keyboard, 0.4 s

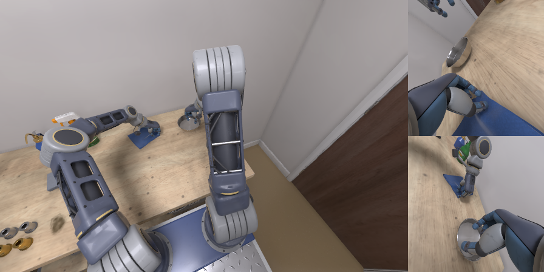R -67 540 582, 0 100 0, -86 0 51, 20, tips 12 16 105, 13 62 105, 5 37 63, -8 34 56. L -294 667 589, -5 100 -3, -86 -6 -50, 7, tips 12 -25 105, 13 -52 105, 5 -37 63, -8 -34 56. Camera 681, 0 75 66, 100 0 0

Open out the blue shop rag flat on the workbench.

R> x1 L> a1 f1 s1 z9 thumb 0 6 0 index 0 -8 1
